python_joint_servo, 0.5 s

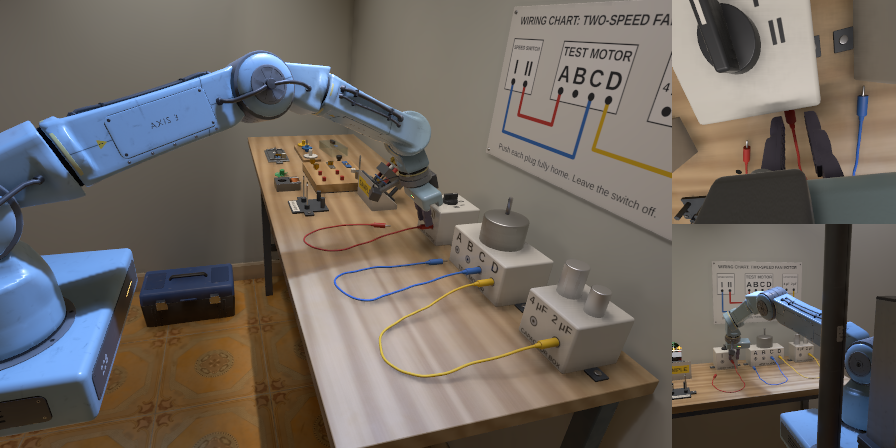R joints -25 69 -16 47 -3 55 0, 782 233 65, 32 1 -95, 0 -100 -1, 21. Torso joints 523. Camera 365 -526 439, 25 87 -43, 97 -26 3
arm.servo_j([-0.434, 1.198, -0.273, 0.827, -0.058, 0.963, 0.005])
arm.gripper.move(0.021)
torso.move(0.523)

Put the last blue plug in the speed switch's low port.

arm.servo_j([-0.401, 1.010, -0.257, 1.236, 0.019, 0.636, 0.038])
